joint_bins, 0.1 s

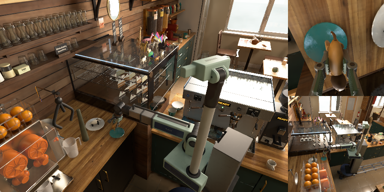R joints -15 91 75 82 2 -76 -81, 702 183 101, 25 10 -96, 96 9 26, 22. Torso joints 714. Base. Camera -276 872 1204, 56 -61 -56, -74 -68 0

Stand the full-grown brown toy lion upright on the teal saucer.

128 127 128 128 128 129 128 0 128 128 128 128
